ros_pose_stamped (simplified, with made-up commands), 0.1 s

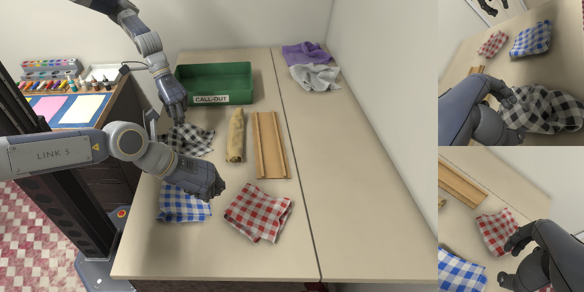R 512 -250 127, -1 10 -99, 100 6 -1, 32, tips 15 23 125, 24 70 126, 6 70 125, -10 41 66, -22 40 59. L 389 66 96, 0 -1 -100, -60 80 0, 40, tips 15 -20 125, 23 -74 125, 6 -74 125, -10 -40 66, -21 -39 60. Base. Camera 602 -631 641, -8 71 -70, 100 4 -7
right_pose: {position: {x: 0.5119, y: -0.2505, z: 0.1269}, orientation: {x: -0.685, y: -0.727, z: -0.034, w: 0.040}}
right_gripper: {position: 0.0323}
right_thumb: {thumb_x: 0.0150, thumb_y: 0.0228, thumb_z: 0.1248}
right_index: {index_x: 0.0240, index_y: 0.0699, index_z: 0.1256}
right_middle: {middle_x: 0.0060, middle_y: 0.0704, middle_z: 0.1254}
right_ring: {ring_x: -0.0097, ring_y: 0.0406, ring_z: 0.0655}
right_little: {little_x: -0.0215, little_y: 0.0396, little_z: 0.0590}
left_pose: {position: {x: 0.3890, y: 0.0662, z: 0.0964}, orientation: {x: 0.316, y: -0.949, z: 0.002, w: 0.003}}
left_gripper: {position: 0.0397}
left_thumb: {thumb_x: 0.0149, thumb_y: -0.0195, thumb_z: 0.1245}
left_index: {index_x: 0.0234, index_y: -0.0741, index_z: 0.1254}
left_middle: {middle_x: 0.0064, middle_y: -0.0743, middle_z: 0.1254}
left_ring: {ring_x: -0.0100, ring_y: -0.0400, ring_z: 0.0662}
left_little: {little_x: -0.0214, little_y: -0.0391, little_z: 0.0597}
base: {forward: 0.0000, left: 0.0000, turn_left: 0.000}

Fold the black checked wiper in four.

right_pose: {position: {x: 0.5119, y: -0.2506, z: 0.1269}, orientation: {x: -0.685, y: -0.727, z: -0.034, w: 0.040}}
right_gripper: {position: 0.0321}
right_thumb: {thumb_x: 0.0154, thumb_y: 0.0221, thumb_z: 0.1241}
right_index: {index_x: 0.0240, index_y: 0.0698, index_z: 0.1256}
right_middle: {middle_x: 0.0060, middle_y: 0.0709, middle_z: 0.1256}
right_ring: {ring_x: -0.0097, ring_y: 0.0406, ring_z: 0.0657}
right_little: {little_x: -0.0214, little_y: 0.0396, little_z: 0.0590}
left_pose: {position: {x: 0.4040, y: 0.0701, z: 0.0999}, orientation: {x: 0.377, y: -0.926, z: -0.002, w: -0.002}}
left_gripper: {position: 0.0396}
left_thumb: {thumb_x: 0.0148, thumb_y: -0.0196, thumb_z: 0.1246}
left_index: {index_x: 0.0235, index_y: -0.0748, index_z: 0.1253}
left_middle: {middle_x: 0.0066, middle_y: -0.0747, middle_z: 0.1256}
left_ring: {ring_x: -0.0100, ring_y: -0.0400, ring_z: 0.0663}
left_little: {little_x: -0.0208, little_y: -0.0393, little_z: 0.0589}
